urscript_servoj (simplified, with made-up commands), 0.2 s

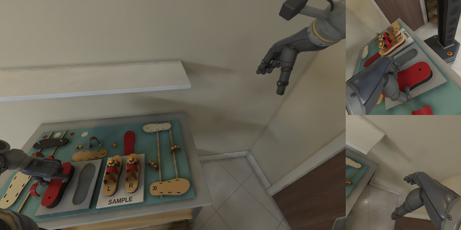R joints 47 99 -37 90 72 -115 34, 483 -255 481, 0 0 -100, 100 0 0, 96, tips 15 -12 123, 21 106 124, 4 106 125, -13 107 122, -28 104 102. L joints 87 57 -63 59 80 -110 -108, 314 512 64, -10 2 -99, -19 98 3, 33, tips 16 -14 110, 15 -79 111, 6 -45 63, -10 -43 56, -22 -42 51. Torso joints 601. Base. Camera 116 5 668, 73 4 -68, 5 -100 0
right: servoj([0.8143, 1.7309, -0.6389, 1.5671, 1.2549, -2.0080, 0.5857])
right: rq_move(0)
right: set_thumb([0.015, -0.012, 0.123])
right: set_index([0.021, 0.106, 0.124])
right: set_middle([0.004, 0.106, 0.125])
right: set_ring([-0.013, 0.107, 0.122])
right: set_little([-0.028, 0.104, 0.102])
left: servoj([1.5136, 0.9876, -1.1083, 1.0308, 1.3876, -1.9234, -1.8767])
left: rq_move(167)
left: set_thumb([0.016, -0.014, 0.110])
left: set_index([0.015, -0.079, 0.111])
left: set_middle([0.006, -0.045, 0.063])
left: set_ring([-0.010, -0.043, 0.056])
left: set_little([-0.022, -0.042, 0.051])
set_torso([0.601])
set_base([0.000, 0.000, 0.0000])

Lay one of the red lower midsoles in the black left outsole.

right: servoj([0.8154, 1.7286, -0.6390, 1.5704, 1.2547, -2.0077, 0.5865])
left: servoj([1.5111, 0.9997, -1.1403, 1.0067, 1.4112, -1.9074, -1.8742])
left: rq_move(207)
left: set_thumb([0.016, -0.025, 0.109])
left: set_index([0.017, -0.069, 0.107])
left: set_middle([0.006, -0.045, 0.064])
left: set_ring([-0.010, -0.043, 0.057])
set_torso([0.602])
